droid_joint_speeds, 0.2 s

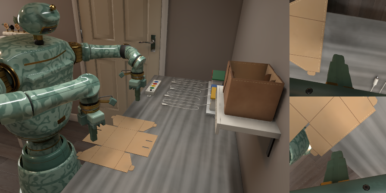R joints 112 45 -97 115 -118 106 -25, 471 -186 125, 0 -1 -100, 87 -49 0, 0. L joints 98 48 -83 110 125 -115 96, 500 217 103, 1 0 -100, 7 100 1, 0. Torso joints 218. Base. Camera 850 -725 606, -28 85 -44, 95 32 1

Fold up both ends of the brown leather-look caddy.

[-0.41, 0.15, 0.07, -0.10, -0.31, -0.14, 1.39, 1.00, -0.25, -0.10, 0.01, 0.00, -0.29, 0.13, -0.02, 1.00, 0.000, 0.000, 0.000, 0.00]
